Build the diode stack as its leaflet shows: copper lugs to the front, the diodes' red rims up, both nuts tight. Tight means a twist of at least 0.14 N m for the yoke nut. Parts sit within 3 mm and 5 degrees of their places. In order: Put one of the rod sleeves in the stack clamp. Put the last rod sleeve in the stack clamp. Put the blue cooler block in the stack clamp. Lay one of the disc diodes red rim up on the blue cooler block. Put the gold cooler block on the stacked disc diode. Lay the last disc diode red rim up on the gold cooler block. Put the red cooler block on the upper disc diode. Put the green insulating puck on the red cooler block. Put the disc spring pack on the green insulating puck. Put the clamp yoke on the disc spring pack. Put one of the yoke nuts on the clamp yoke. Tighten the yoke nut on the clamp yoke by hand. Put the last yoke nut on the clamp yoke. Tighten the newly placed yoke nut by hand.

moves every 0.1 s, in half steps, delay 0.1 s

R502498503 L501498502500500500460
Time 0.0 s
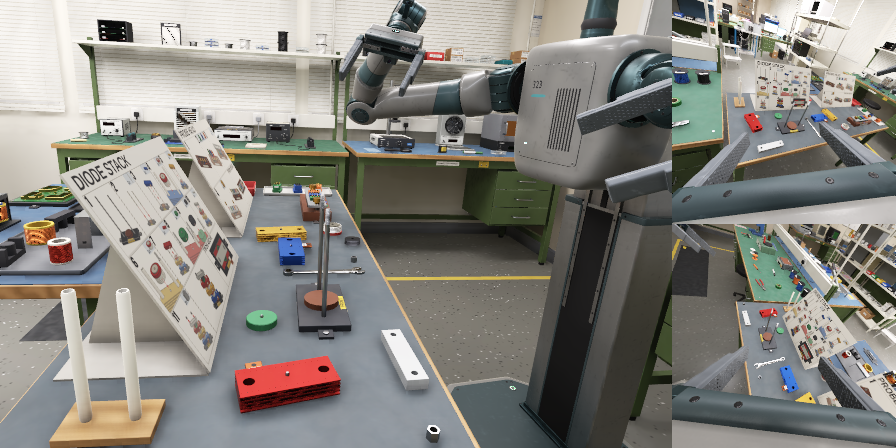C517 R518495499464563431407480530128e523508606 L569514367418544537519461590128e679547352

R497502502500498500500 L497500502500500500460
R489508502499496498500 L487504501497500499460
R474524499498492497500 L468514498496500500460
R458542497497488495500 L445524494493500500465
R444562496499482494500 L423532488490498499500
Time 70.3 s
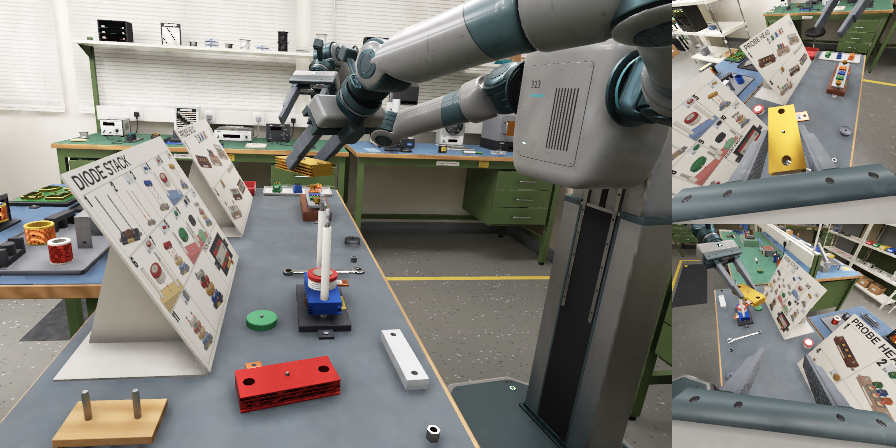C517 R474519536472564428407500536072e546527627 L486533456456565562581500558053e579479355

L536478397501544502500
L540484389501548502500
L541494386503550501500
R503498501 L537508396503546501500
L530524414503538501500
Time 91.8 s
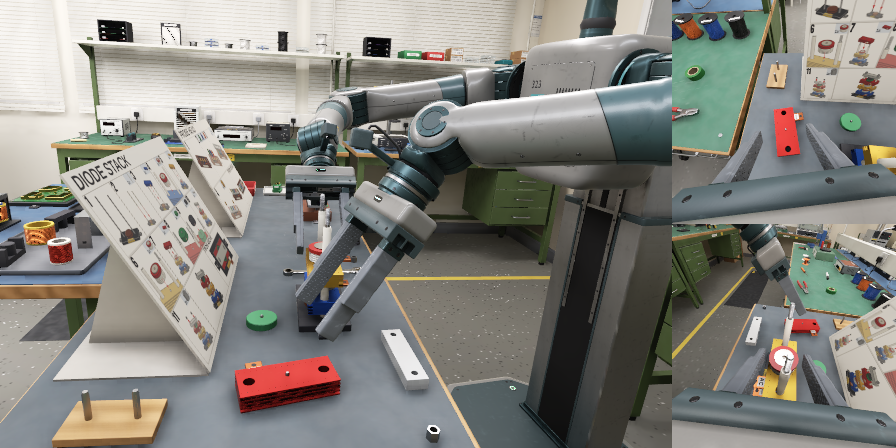C517 R497563422509559420401500489068e510509559 L495568370444581480466500594080e604498339

R495450569 L499558503
R494440579e505470574 L496550500
R497438588e508466579 L496530500
R507442596502498499500
R521452604 L501502502
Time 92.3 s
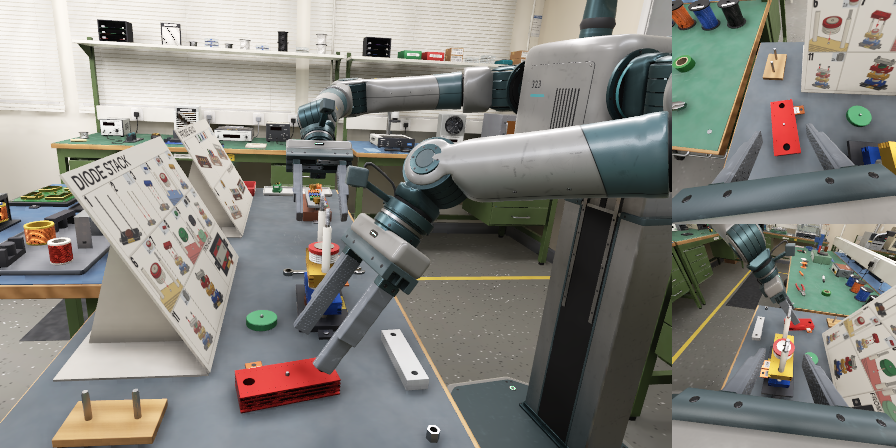C517 R496551440508559420401500489068e511501576 L495578369445581480466500594080e603503340

R536462609503496501500
R548474614503496501500
R558482615504496500500
R566490612504496500500
R571496609504496500500e549484601
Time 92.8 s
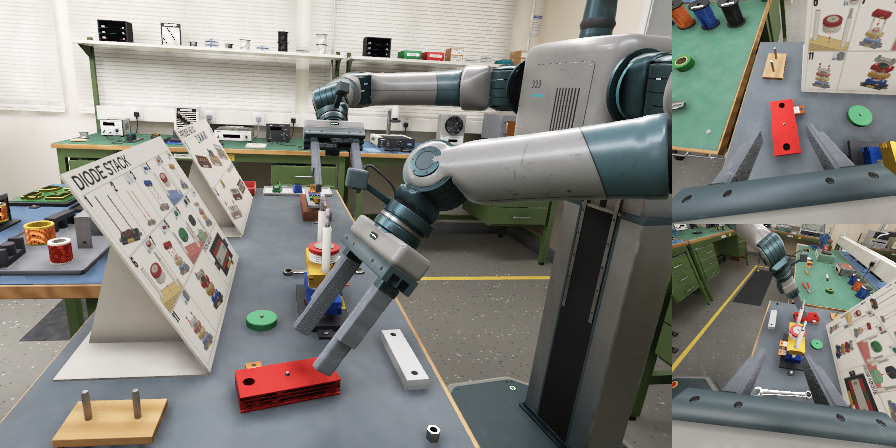C517 R506545465509561421401499488068e519497600 L494578370444581480466500594080e603503340

R574502607504496500500e555490598
R578504605504496500500e559492593
R576506599504496500500
R568508590504496500500
R552506571
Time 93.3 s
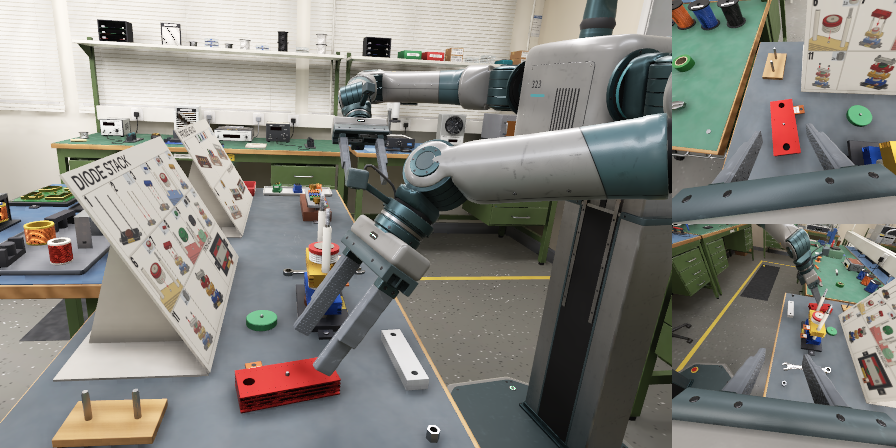C517 R521546487510563423401499486068e533495622 L495578370444581480466500594080e603503340

R537504550503496498500
R524502528
R513500513502498499500
hold
hold
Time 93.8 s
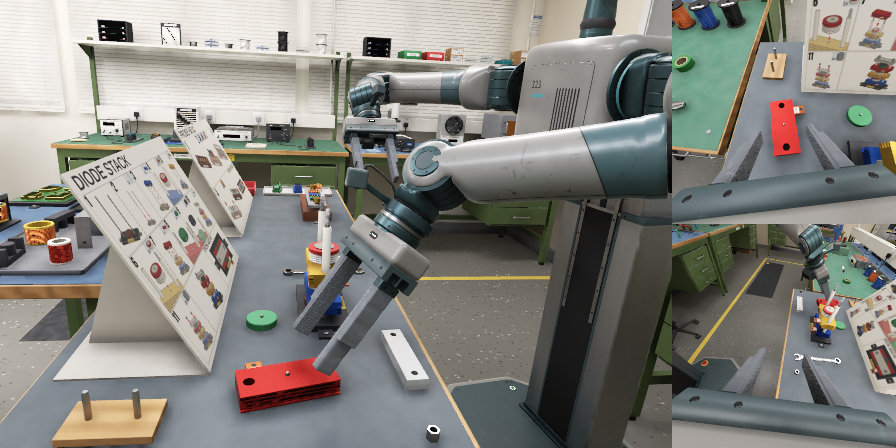C517 R526547494512564424401500484068e538495628 L494578370444581480466500594080e603503340

hold
hold
hold
R502500499 L502498499
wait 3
L497502499500502500492
L492510498e485498507
L482526494
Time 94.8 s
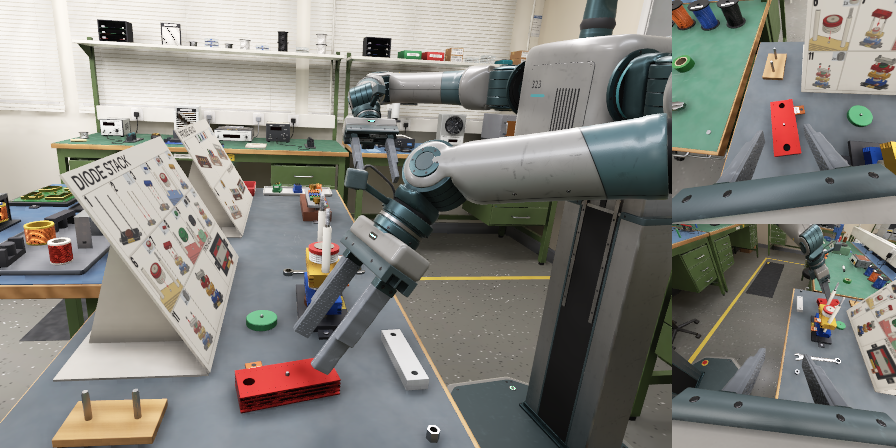C517 R526547494512564424401500484068e538495627 L494579369444581481467500594072e602503340

L473536490
L472542492
L475538489
L481528493
L488518496
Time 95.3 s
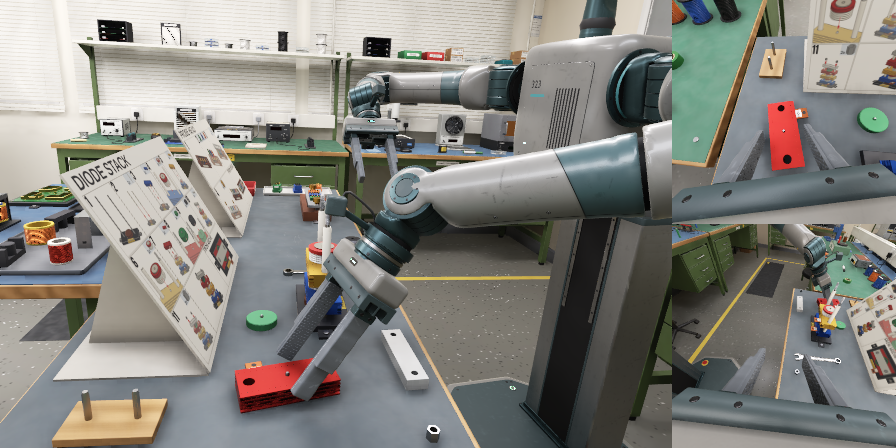C517 R526547494512564424401500484068e538495627 L488588367445581481467500594072e598507343

L495510499
hold
L500498500
hold
L501496502499500498460
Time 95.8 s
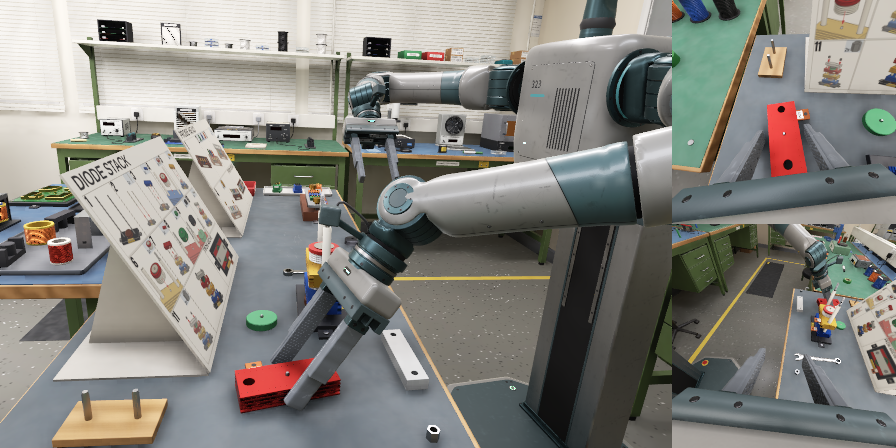C517 R526547494512564424401500484068e538495627 L487589367444581481467500594072e597508343

L503498501499500498460
L503498501500500500460
L503498501500500500490
L503498501500500500490
L503498501500500500490
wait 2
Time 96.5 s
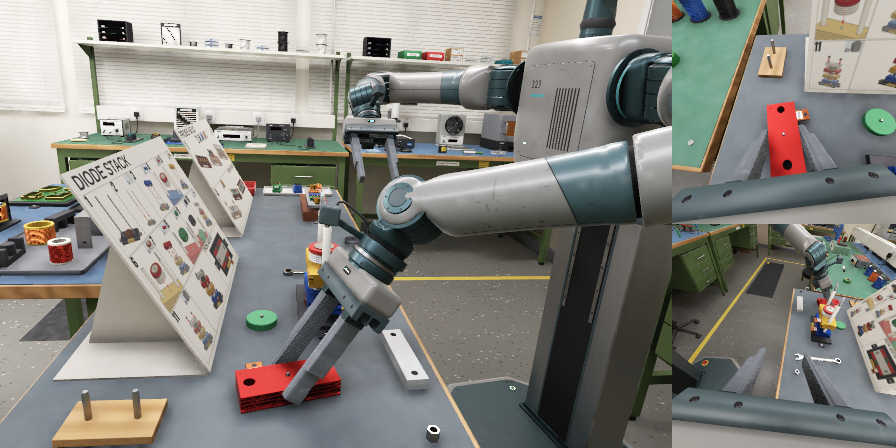C517 R526547494512564424401500484068e538495627 L487589367445581481467500594053e597508343

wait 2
L500488500
L501474502500502500500
L500452504498510501500
R503498501 L502432511498520501500
L502414520500536500500e523452484
L503400528501550502500e525440483
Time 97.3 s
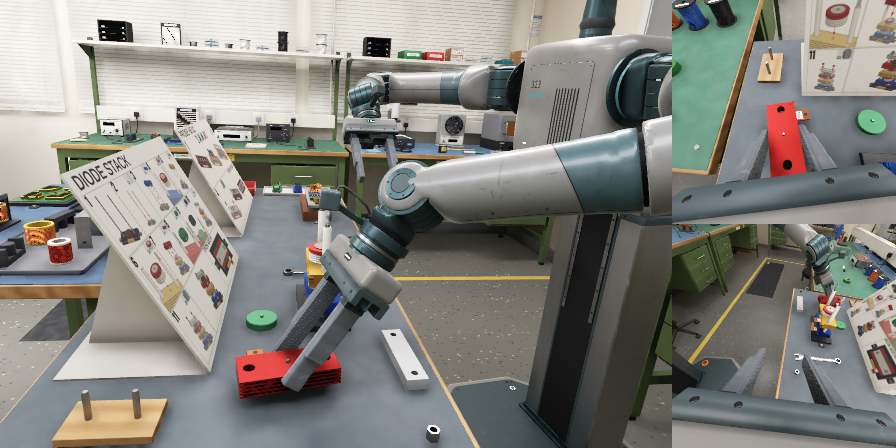C517 R526547494512564424401500484068e538495627 L487581368443581485475501597053e600502341

L504394537501558502500
L505394544501562502500
L506392548500566500500
L509392553500566500500
L509394558499566503500
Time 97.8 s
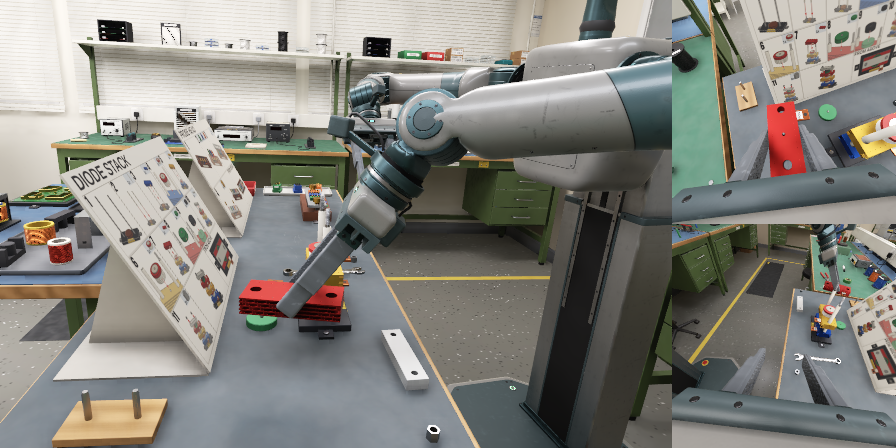C517 R526547494512564424401500484068e538496628 L488559376443581512521500598053e605491338

L513398564501566502500
L515404571501566502500
L515410580500566500500
L518418587500566500500e449478524
L519428594500566500500e440482529
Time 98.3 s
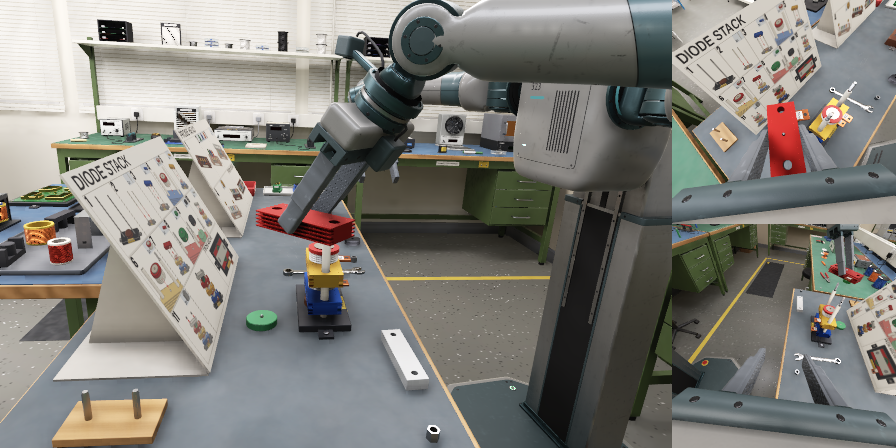C517 R526547494512564424401500484068e538495627 L490538391456581538566500575053e601486340

L522442601501566502500e438484533
L524460605501566502500
L524482605501564502500
L522502599500562500500
L521526581502552499500
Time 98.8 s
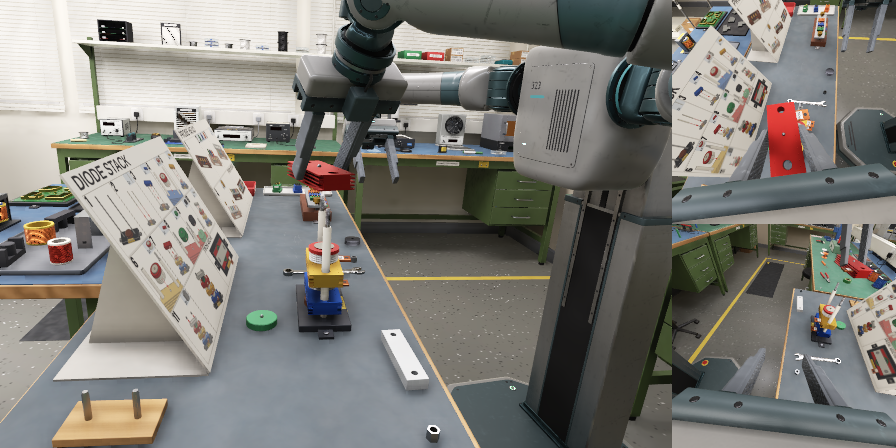C517 R526547494512564424401500484068e538495627 L495529414480581555594501534053e587485348

L516538558502538499500
L511538530500522500500
L507530512501510502500
L504518502
hold
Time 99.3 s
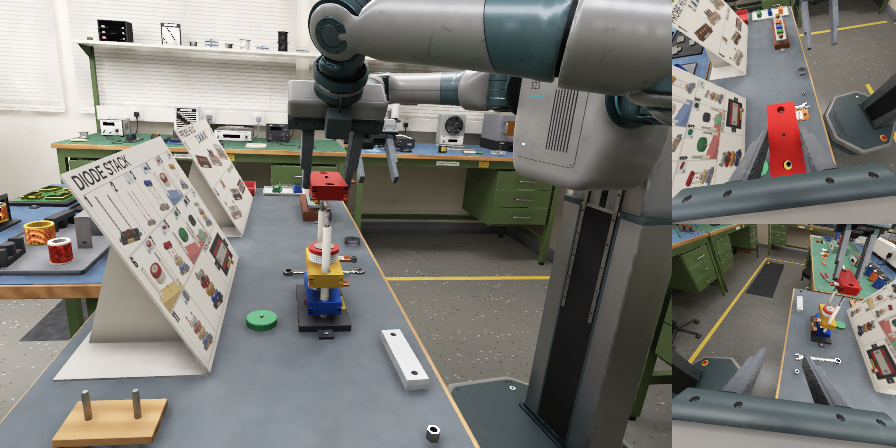C517 R526547494512564424401500484068e538495627 L497537423493581558599500511053e581489352

hold
hold
hold
L503498501
L503502501499500498500
L503506501
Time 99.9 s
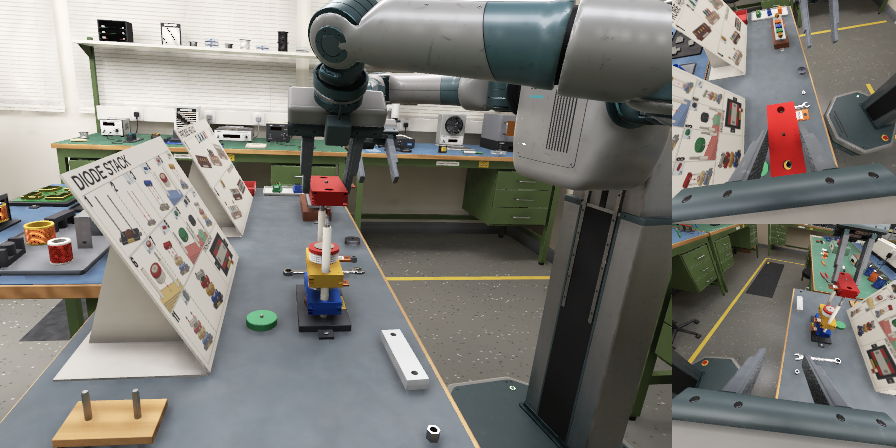C517 R526547494512564424401500484068e538495628 L497538423493581558599500511053e581490352

L501508502
L501510502
L503510501
L503510498
L503508498
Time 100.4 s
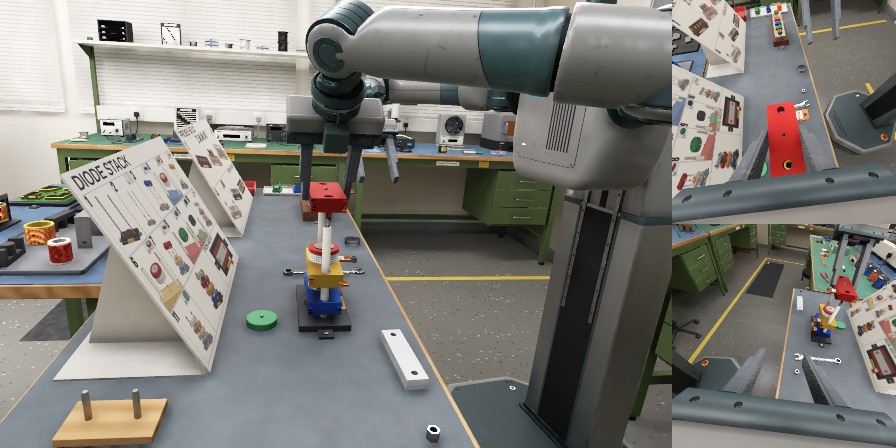C517 R526547494512564424401500484068e538495628 L497542424494581558599499511053e580491352

L502508499
L503510501
L503510501
L503510501
L503508501
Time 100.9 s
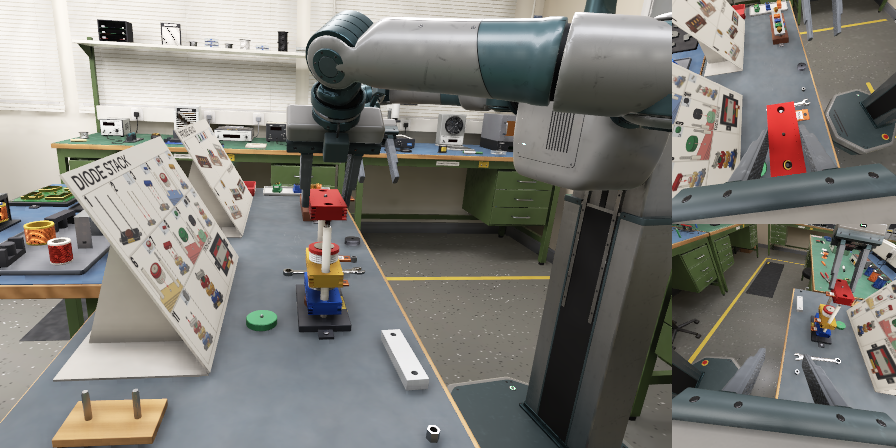C517 R526547494512564424401500484068e538495628 L497545424494581558599499511053e580493352

L503510501
L503508501
L502508499
L502506499
L502506499
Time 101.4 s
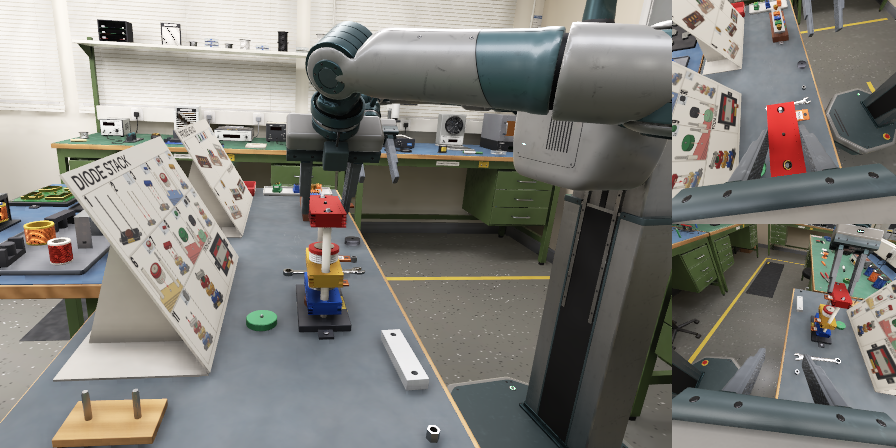C517 R526547494512564424401500484068e538495628 L497547423494581558599500511053e580494352

L503504501
L503502501
L503502501
L503502501
hold
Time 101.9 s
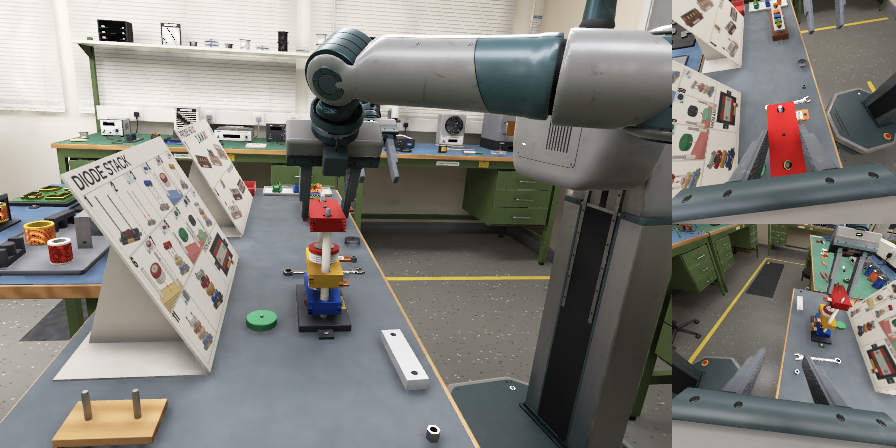C517 R526547494512564424401500484068e538495628 L497549424494581558599499511053e580495352

hold
hold
L503502501e495496503
Re498496497 L503512501
L503526501e497512502
Re498496497 L502534499
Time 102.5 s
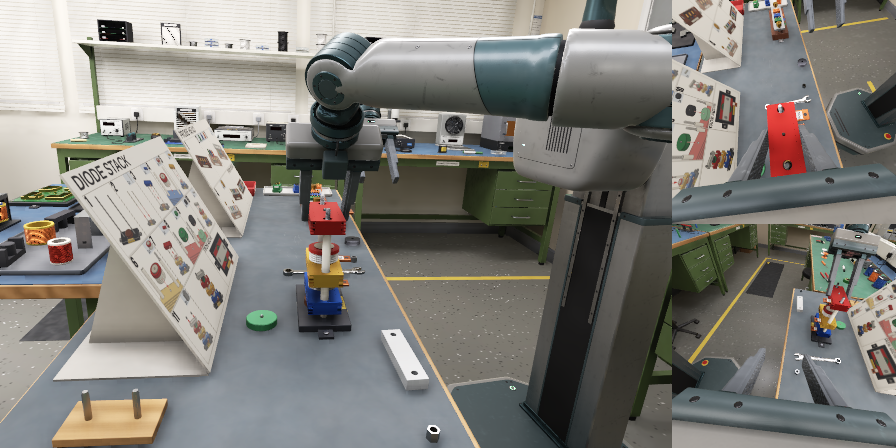C517 R526547494512564424401500484068e538495628 L497551424494581558599499511053e580494352

L503540498e499530503
L502530499
L504526500
L503516501
hold
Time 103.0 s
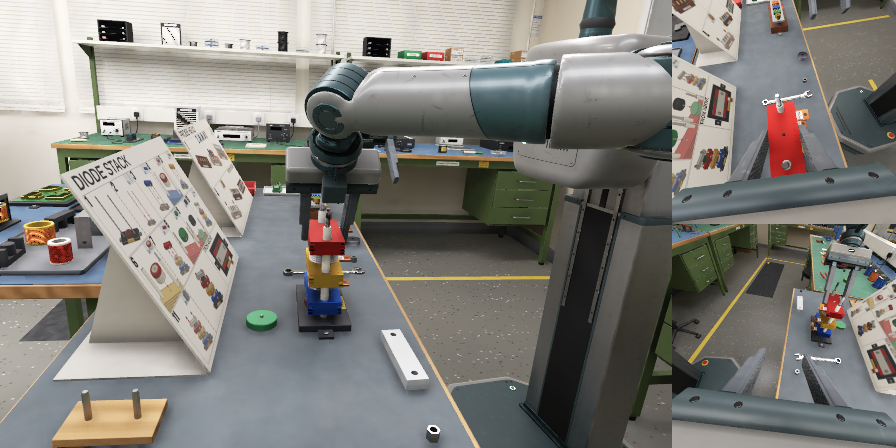C517 R526547494512564424401500484068e538495627 L497559424494581558599499511053e580499352

hold
hold
hold
L503500501500500500516
hold
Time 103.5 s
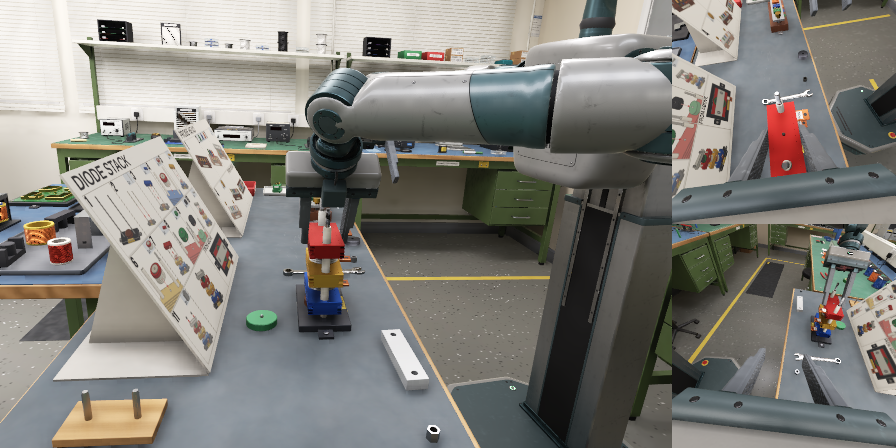C517 R526547494512564424401500484068e538495628 L497559424494581558599500511068e580499352

hold
hold
L502498499
L503490493
L505478485
L506456471
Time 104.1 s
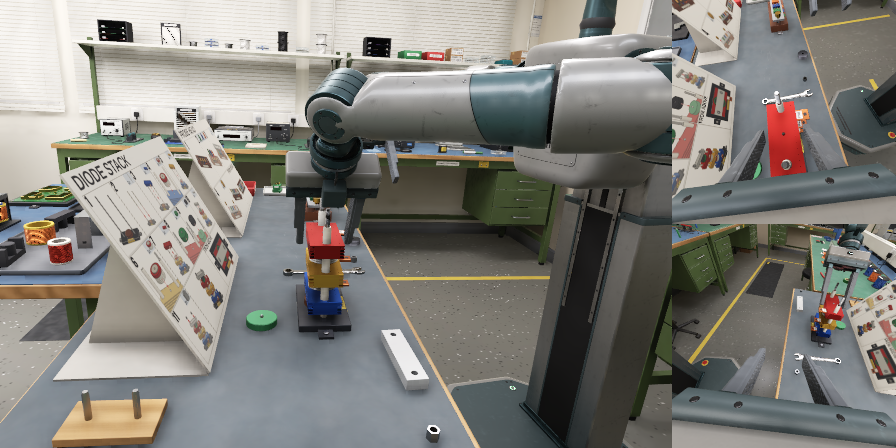C517 R526547494512564424401500484068e538495627 L497558423494581558599500511069e581499352

L506436456
L506420445
L508414439
L509410438
L502414438500498500506
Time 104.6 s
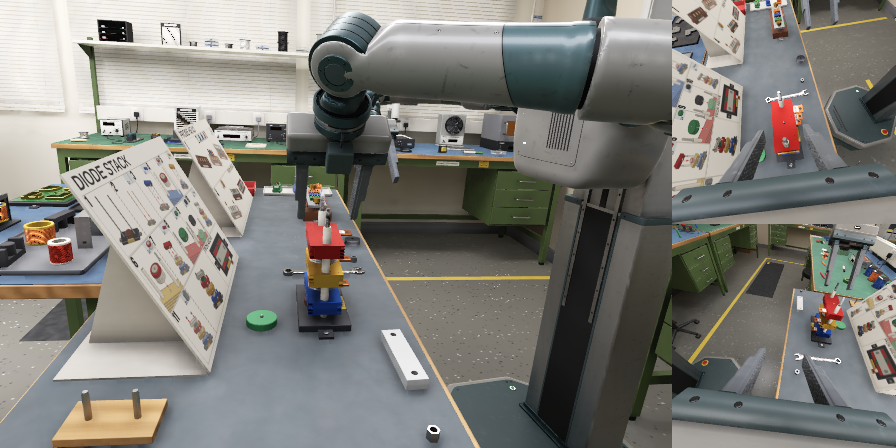C517 R526547494512564424401500484068e538495627 L498542411493581558599500512069e585492349

L473436437503496501500
L437466438508492502500e461490528
L413508441513488502500
L404544446513486502500
L416576457514486503500
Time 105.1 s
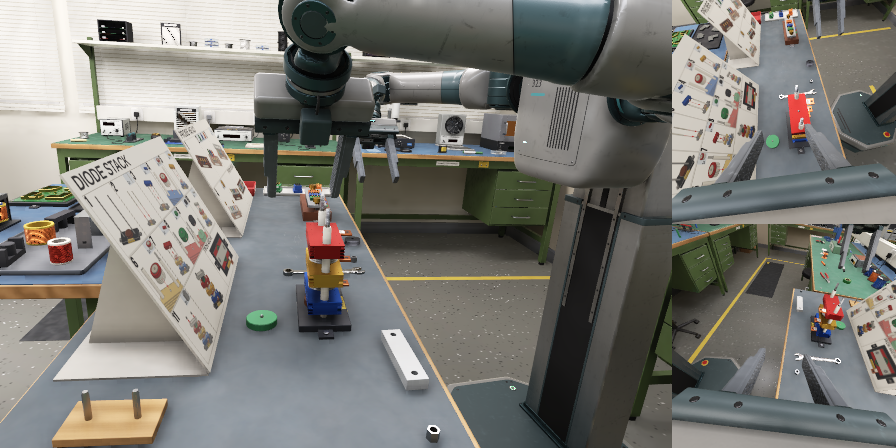C517 R526547494512564424401500484068e538495627 L485537397489577563598499518075e578491354

L429596468514484503500
L448612480513484506500
L463620492513484506500
L481626504513484506500
L495624519512484504500
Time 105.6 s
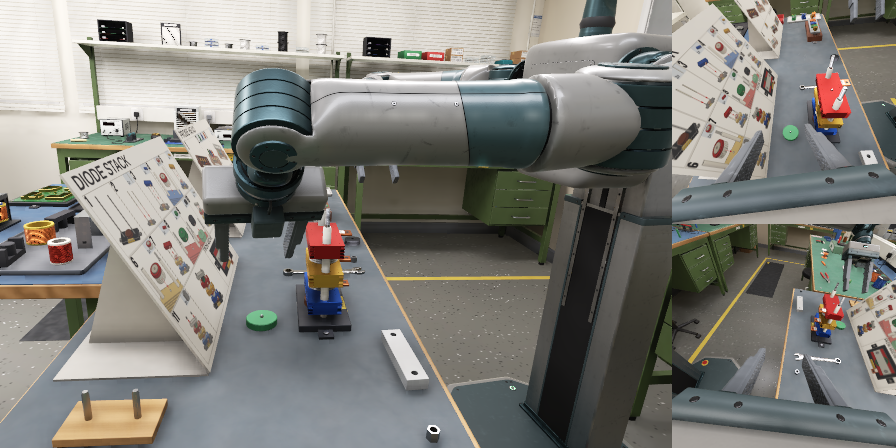C517 R526547494512564424401500484068e538495627 L473561393480569569596500528075e571507362

L512608528512486504500
L522586536510488505500
L524558532508490505500
L522534524e526524484
L513514513e510508494
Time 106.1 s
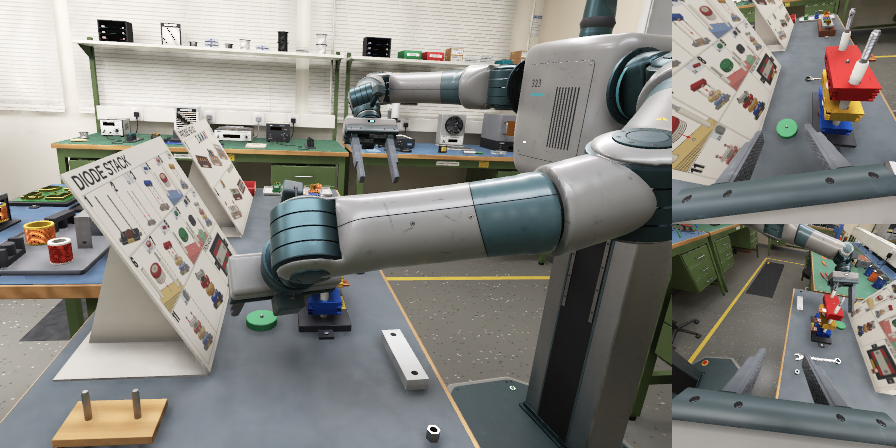C517 R526547494512564424401500484068e538495628 L476579399472563572593500536075e579520358

Le500502500
L502500503
hold
hold
L500504504501500502494
L496510512
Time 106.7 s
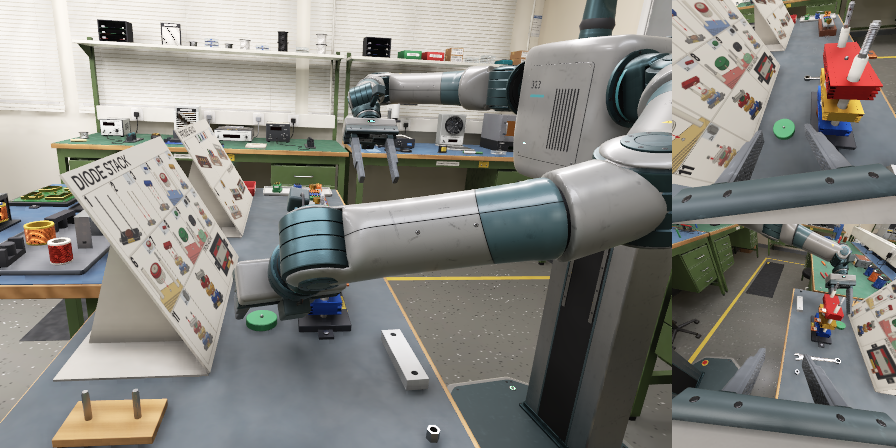C517 R526547494512564424401500484068e538495628 L477580400471563572593500537075e580520357

L491522524502500499500
L487528536
L486532539
L488528538
L492522528
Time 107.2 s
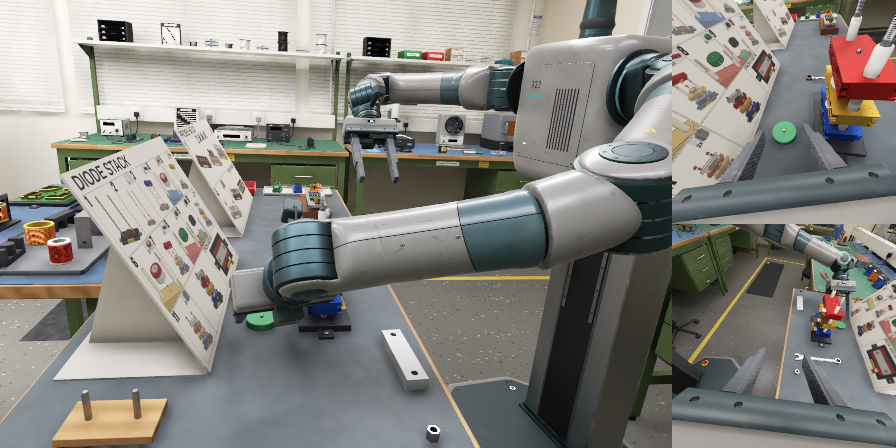C517 R526547494512564424401500484068e538495628 L474586406472563573593499536069e576524362

L495514519
L499508510
hold
hold
L503498501501500502460
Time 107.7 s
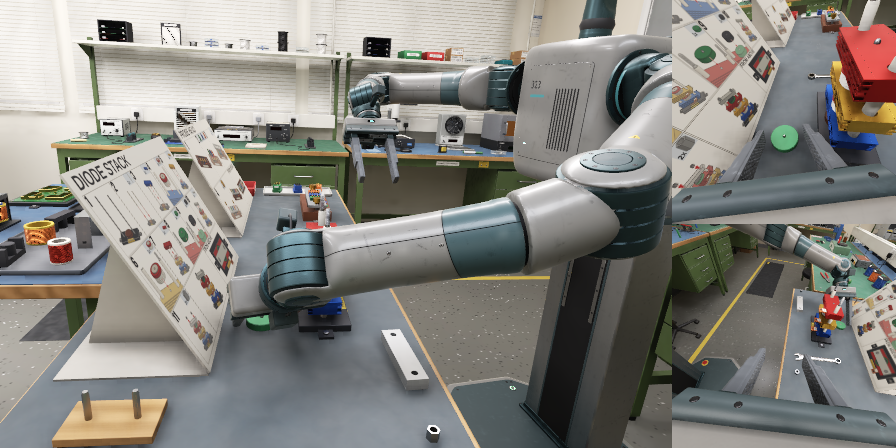C517 R526547494512564424401500484068e538495628 L473589409472563573593500537069e575525364

L503496501501500502460
L503496501500500500460
L503496501500500500490
L503498501500500500490
L503498501500500500490
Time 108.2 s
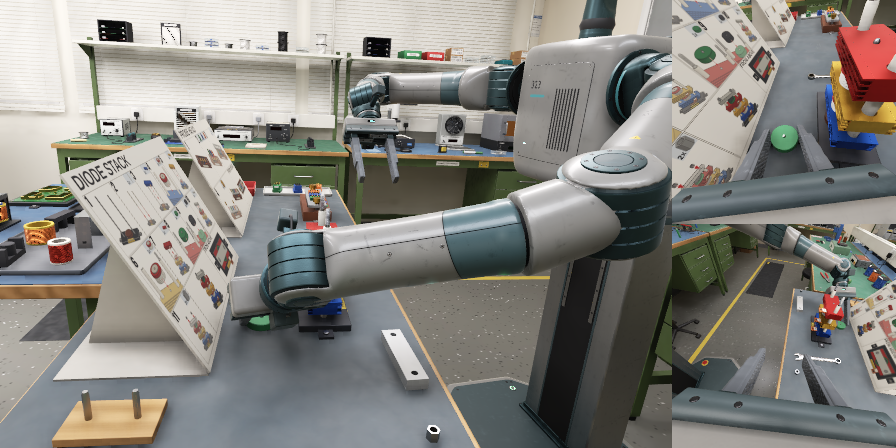C517 R526547494512564424401500484068e538495628 L473589409472562573593500537048e575525363

hold
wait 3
L503488501
L500474500
L493454500
L486436499500504500500
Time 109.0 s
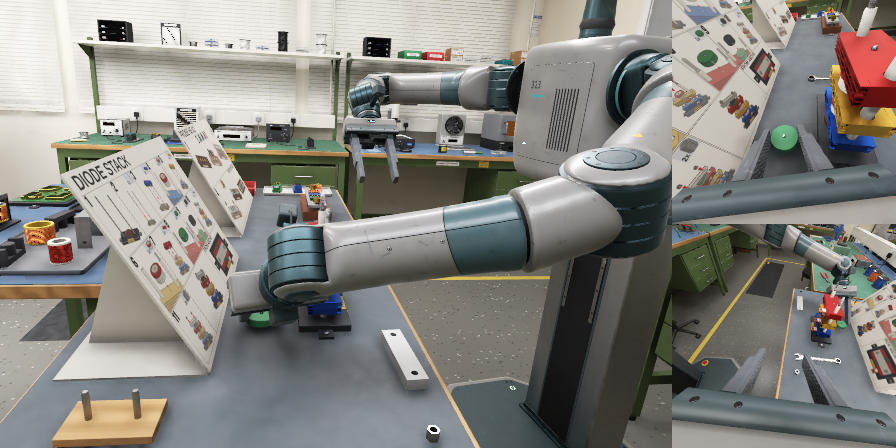C517 R526547494512564424401500484068e538495628 L472585409472562573593500537048e575524363

L478416502500508500500
L473398505500510500500
L480386510498512501500
L494378513498512501500
L512378516500514500500e487434501
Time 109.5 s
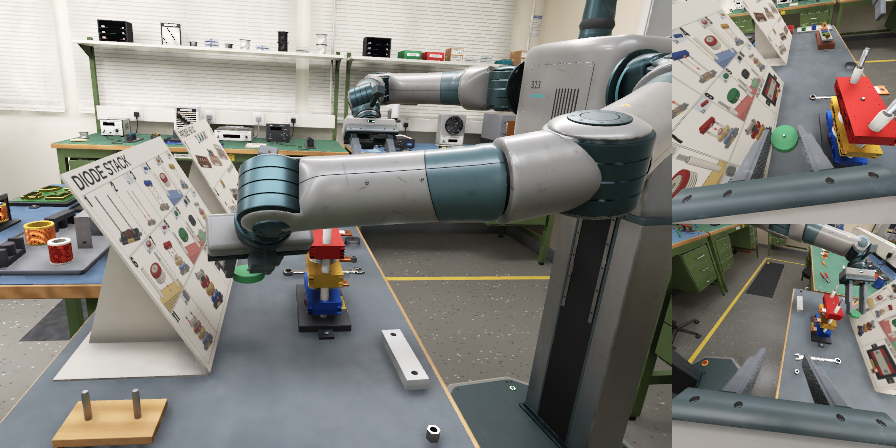C517 R526547494512564424401500484068e538495628 L467564410477563574595500530048e568512365

L527380521500514500500
L543386528500514500500
L556392531500514500500
L576406536503514501500
L591424538503514501500
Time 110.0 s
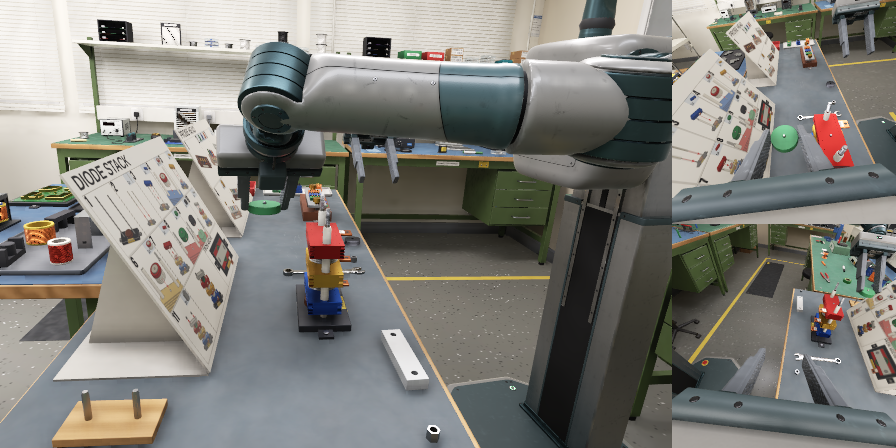C517 R526547494512564424401500484068e538495628 L476539417484563576598501520048e573500359

L606452541502514499500
L608480540502512499500e555498455
L586524530502510499500e546516468
L555560518e529532482
L526582508502504499500e508540498
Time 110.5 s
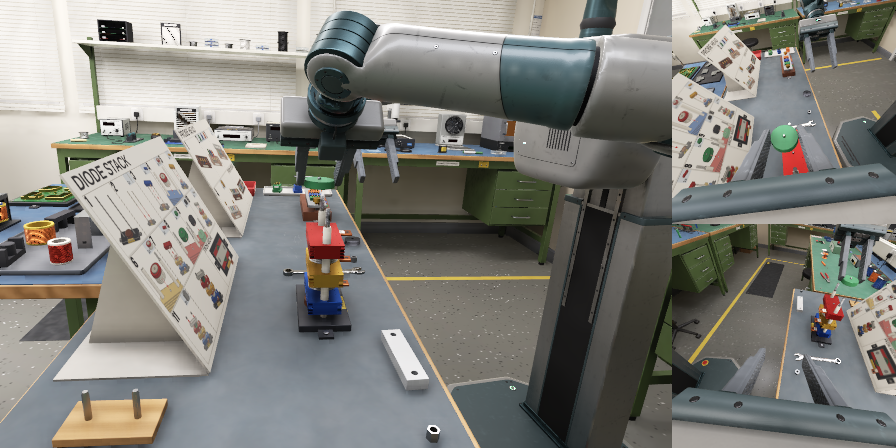C517 R526547494512564424401500484068e538495627 L496538424490563577599501512048e585500349

L508580502
L503562501
L503540501
L503520501
hold
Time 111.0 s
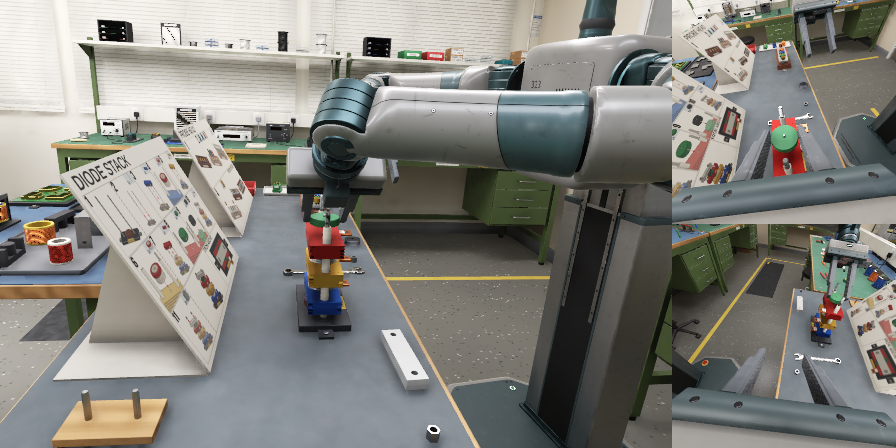C517 R526547494512564424401500484068e538495627 L497551424491562578599500511048e585506349

hold
hold
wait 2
L503500501
L503502498
L503506498502500499500
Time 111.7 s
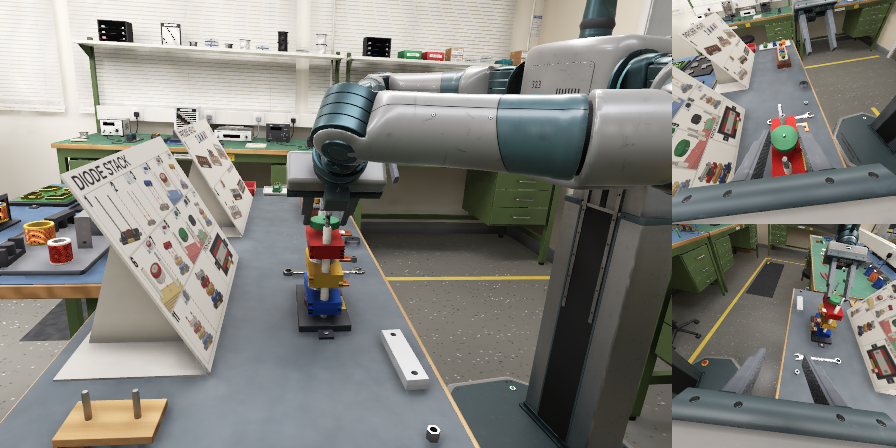C517 R526547494512564424401500484068e538495627 L497552424491563577599500511048e585506350

L502508499
L502510499
L502508499
L502506499
L503506501
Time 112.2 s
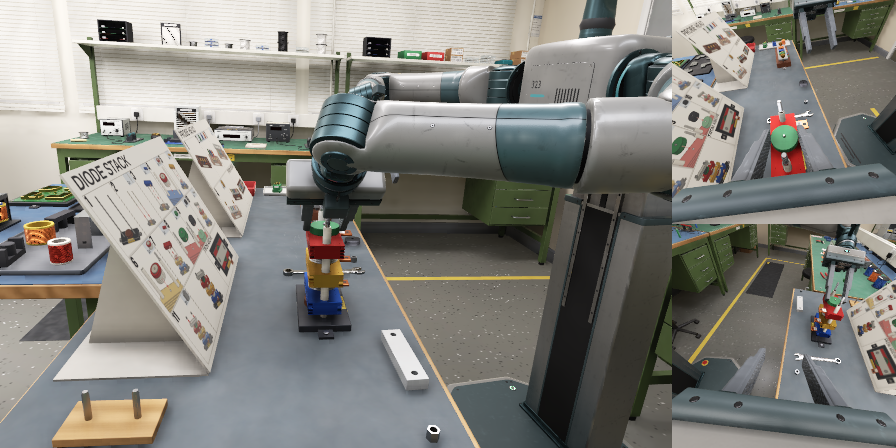C517 R526547494512564424401500484068e538495627 L497554424491562578599500511048e585508350

L501506502
hold
L503502501
L503498501
hold
hold
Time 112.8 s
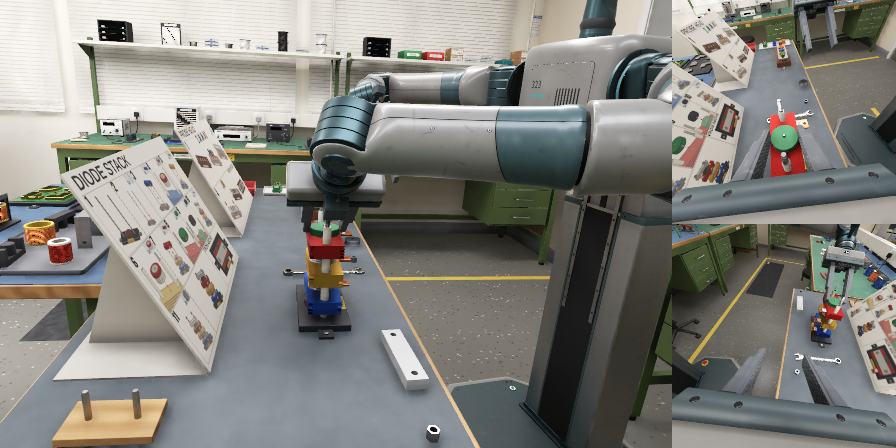C517 R526547494512564424401500484068e538495627 L497554424491562578599500512048e585508350

hold
L503498501500500500518
hold
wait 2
R500502504 L502494496
R498508513 L503486486
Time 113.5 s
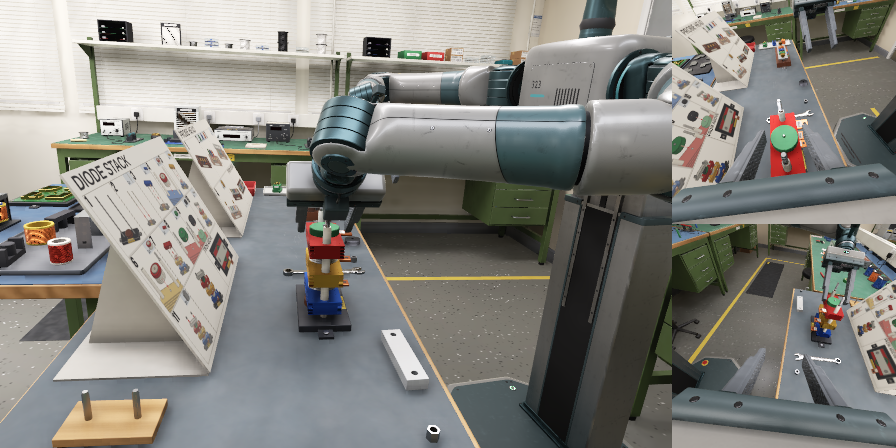C517 R526547494512564424401500484068e538495628 L497554424491562578599499512066e585508350

R490520527500502500500 L505472469
R483534545e525510522 L507456449
R476552564503504501500 L510442431
R469570577 L512434423
R468582582504504500500 L513434413500498500500
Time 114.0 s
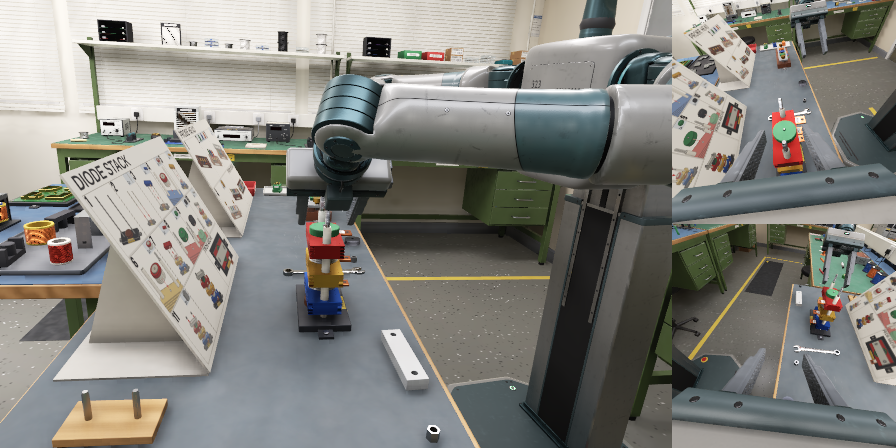C517 R522554503511565424401500486068e544498634 L498546414491562578599500512066e589503347

R465590582 L515436405498492501500
R467592569503504501500 L517444394498484501500
R473588552504504502500 L521448384497478499500e554468470
R479574531 L525456387497476499500e557470470
R488554514 L526464396497478499500
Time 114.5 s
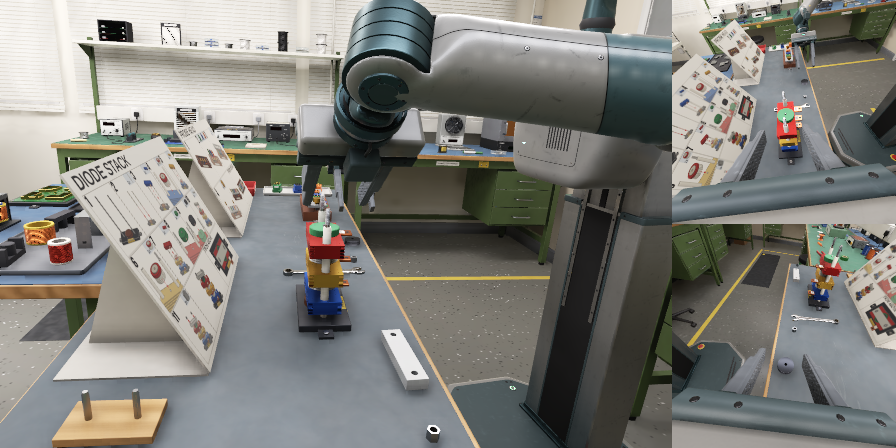C517 R515574518509566425401500488068e551505638 L501533391483563576598500522066e600497341

R493532504 L521476415497482499500
R498516501 L515484440497488499500
R498504501 L510492466497492499500
L507494484
hold
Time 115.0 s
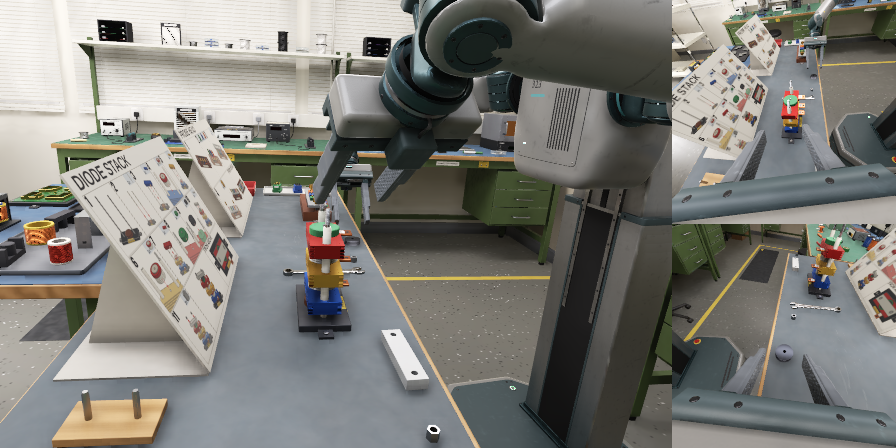C517 R513580519508567426401500488068e550507638 L505529376475564572594500533066e606495338

L503498501
hold
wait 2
R501502495500500500492
R502510487
R503522475
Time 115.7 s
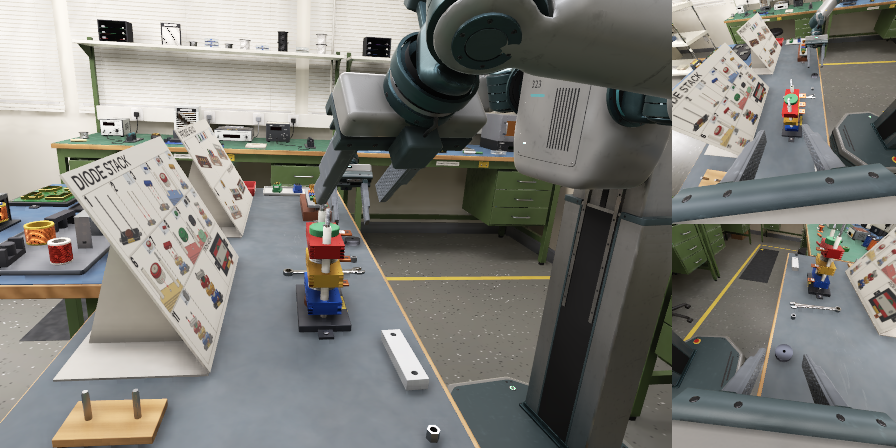C517 R513580518508567426401500488060e549507637 L505529375475565572594500533066e606495338

R505530466502502499500
R506534464
R505530466e471514471
R505522474e476510475
R505514481e481506481
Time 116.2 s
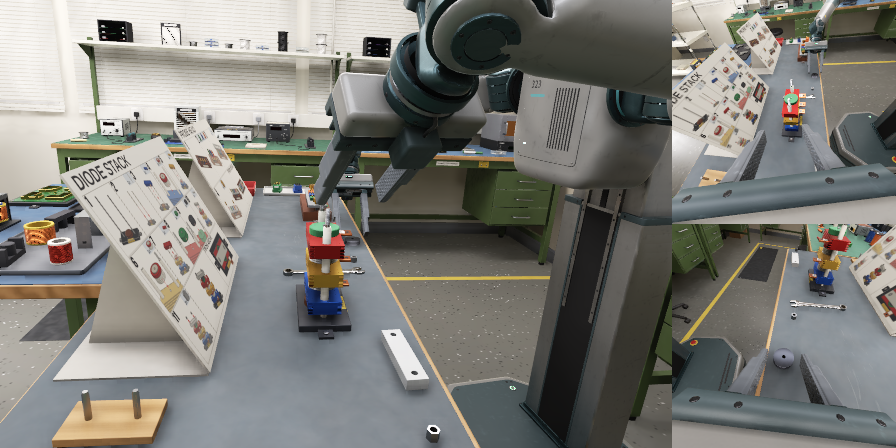C517 R514587511508567426401501489060e544511631 L505529375475565572594500533066e606495338

R504508491
hold
hold
hold
R502498499500498500460
R502498499500498500460
